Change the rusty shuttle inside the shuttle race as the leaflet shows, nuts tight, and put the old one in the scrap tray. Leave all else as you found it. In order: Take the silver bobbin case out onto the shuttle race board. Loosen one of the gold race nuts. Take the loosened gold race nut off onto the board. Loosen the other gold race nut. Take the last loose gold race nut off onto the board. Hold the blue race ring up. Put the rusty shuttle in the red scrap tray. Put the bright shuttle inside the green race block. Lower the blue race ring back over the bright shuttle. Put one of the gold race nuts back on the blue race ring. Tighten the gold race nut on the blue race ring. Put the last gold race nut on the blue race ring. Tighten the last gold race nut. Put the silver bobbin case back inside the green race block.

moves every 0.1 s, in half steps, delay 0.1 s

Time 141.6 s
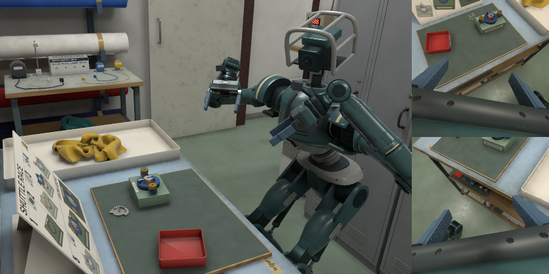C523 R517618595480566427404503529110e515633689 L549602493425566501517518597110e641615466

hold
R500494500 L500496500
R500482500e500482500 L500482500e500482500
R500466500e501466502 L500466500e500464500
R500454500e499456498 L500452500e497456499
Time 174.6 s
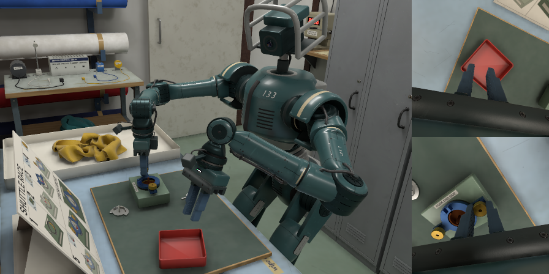C523 R453649523500600501488499599021e457602597 L495630436470593477440500580022e579606430

R498502497497388502500
R498502497497390502500
R498502497497390502500
R499502496497390502500
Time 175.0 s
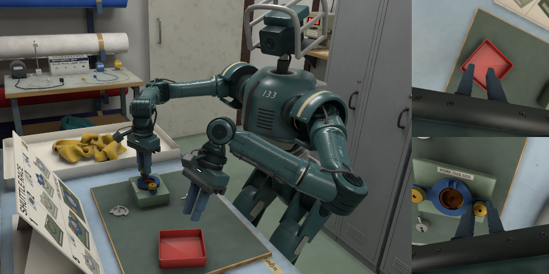C523 R453649523500600501418499557021e457601597 L495630436470593477440500580022e579606430

R499502496497390502500
R499502496497388499500
R499502496498388501500
R499502496497390502500
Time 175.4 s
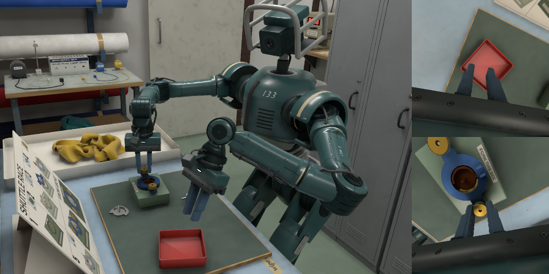C523 R453649523500600501403500477021e457600597 L495630436470593477440500580022e579606430

R501502494497390499500
R501502494498390501500
R502502496497390502500
R502502496497388499500
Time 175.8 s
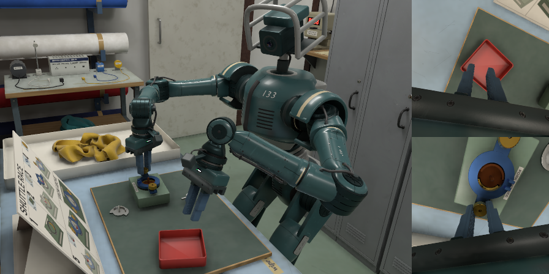C523 R453649523500600501451501413021e457599597 L495630436470593477440500580022e579606430

R502502496498388501500
R502502496498390501500
R502502496497390499500
R503502498497390499500
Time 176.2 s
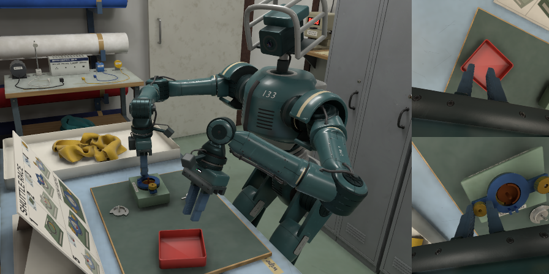C523 R453649523500600501532501405021e457598597 L495630436470593477440500580022e579606430

R502502499498388501500
R502502499498396501500
R502502499497430499500
R502502499497476499510
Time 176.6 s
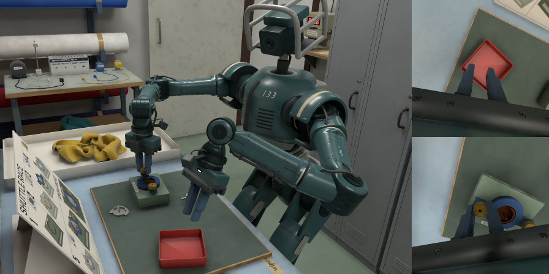C523 R453649522500600501590500455021e457598597 L495630436470593477440500580022e579606430

R502502499500536500509
R500500500500584500500
R500498500499606498500
R500500500501610497500
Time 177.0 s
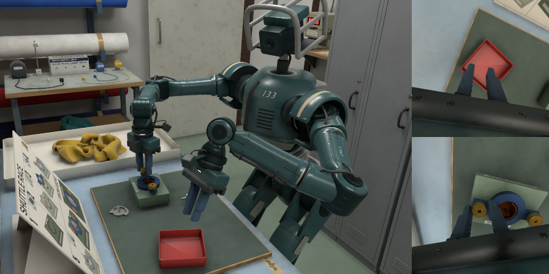C523 R453649522500600500568500427030e457598597 L495630436470593477440500580022e579606430

R500500500501610497500
R500500500500608500500
R498500501502608499500
R500500500501610497500e499496503
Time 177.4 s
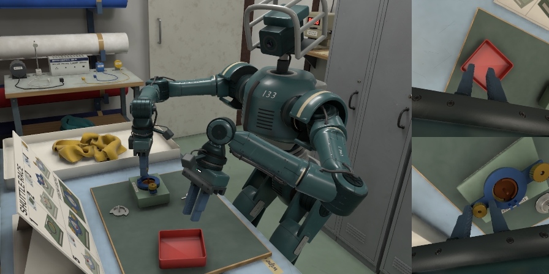C523 R453649522500600500491500400030e457599597 L495630436470593477440500580022e579606430

R500500500499610498500
R500500500500610500500
R500500500502610499500
R500500500501610497500
